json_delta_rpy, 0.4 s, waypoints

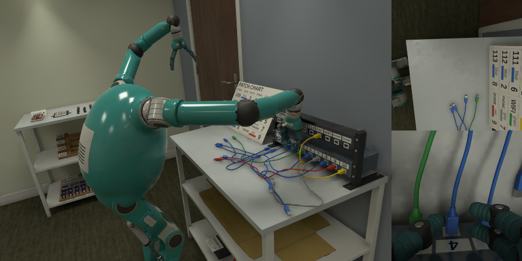R 580 -443 878, 11 14 -98, 8 99 15, 25, tips 0 -22 146, 12 20 146, -12 20 146. L 457 206 1234, 17 5 -98, 95 -27 15, 126, tips 0 75 145, 12 -74 147, -12 -74 147. Base. Camera -367 -1173 1413, 49 80 -35, 82 -56 -11

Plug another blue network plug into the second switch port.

{"right": {"position": {"x": -23.3, "y": 24.8, "z": 78.5}, "rotation": {"roll": -2.1, "pitch": 1.6, "yaw": -1.1}, "grip": 0.21, "thumb": {"thumb_x": 0.0, "thumb_y": -0.7, "thumb_z": -0.1}, "index": {"index_x": 0.0, "index_y": 0.8, "index_z": 0.0}, "middle": {"middle_x": 0.0, "middle_y": 0.8, "middle_z": 0.0}}, "left": {"position": {"x": -0.5, "y": 0.1, "z": 0.1}}, "base": {"forward": -0.1, "left": 0.0, "turn_left": 0.0}}
